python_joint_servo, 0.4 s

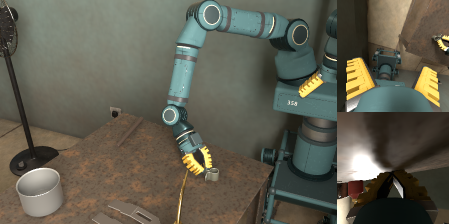R joints 40 53 4 92 53 43 38, 570 -336 22, 43 66 -62, -84 55 0, 0. L joints -31 34 -2 94 -19 63 39, 516 -27 303, 0 0 -100, 0 -100 0, 87. Torso joints 99. Camera 1405 -89 750, -79 -34 -51, -39 92 -2
right.servo_j([0.705, 0.927, 0.072, 1.604, 0.922, 0.744, 0.659])
right.gripper.move(0.000)
left.servo_j([-0.534, 0.600, -0.029, 1.636, -0.324, 1.102, 0.685])
left.gripper.move(0.087)
torso.move(0.099)

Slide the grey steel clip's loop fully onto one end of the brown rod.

right.servo_j([0.672, 0.861, 0.040, 1.610, 0.853, 0.764, 0.664])
left.servo_j([-0.534, 0.602, -0.029, 1.635, -0.324, 1.103, 0.685])
